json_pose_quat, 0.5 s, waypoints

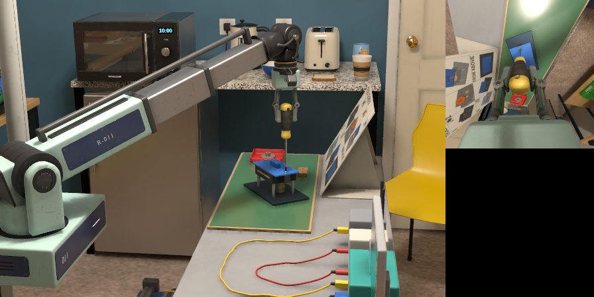R 577 578 263, 1 -1 -100, -95 -31 -1, 32. Base. Camera 763 -1479 779, -17 94 -28, 98 17 -2
{"arm": {"position": [0.577, 0.578, 0.263], "rotation": [0.001, -0.810, 0.586, -0.007], "gripper": 0.032}, "base": [0.000, 0.000, 0.000]}

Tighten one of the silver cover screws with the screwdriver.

{"arm": {"position": [0.578, 0.577, 0.260], "rotation": [-0.001, -0.265, 0.964, -0.001], "gripper": 0.000}}
